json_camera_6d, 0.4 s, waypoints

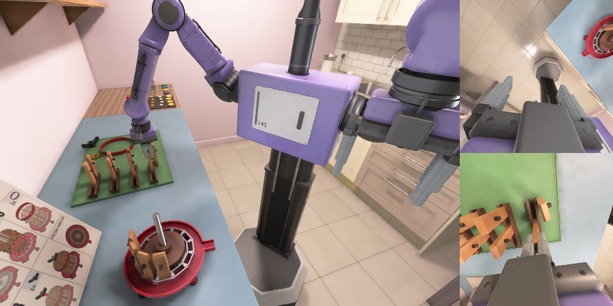R -346 8 880, -2 83 56, 92 -21 33, 10. L 219 39 309, -2 83 56, -81 -34 48, 94. Base. Camera 1468, 2 -83 -56
{"right": {"position": [-0.346, 0.008, 0.880], "rotation": [-0.392, -0.519, 0.759, 0.920, -0.207, 0.334], "gripper": 0.010}, "left": {"position": [0.219, 0.039, 0.309], "rotation": [-0.584, 0.443, -0.680, -0.812, -0.339, 0.476], "gripper": 0.094}, "base": [0.000, 0.000, 0.000]}

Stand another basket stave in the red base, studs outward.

{"right": {"position": [-0.341, -0.021, 0.848], "rotation": [-0.482, -0.496, 0.722, 0.876, -0.258, 0.408], "gripper": 0.000}, "left": {"position": [0.219, 0.039, 0.310], "rotation": [-0.584, 0.443, -0.681, -0.812, -0.338, 0.476], "gripper": 0.094}, "base": [0.000, 0.000, 0.000]}
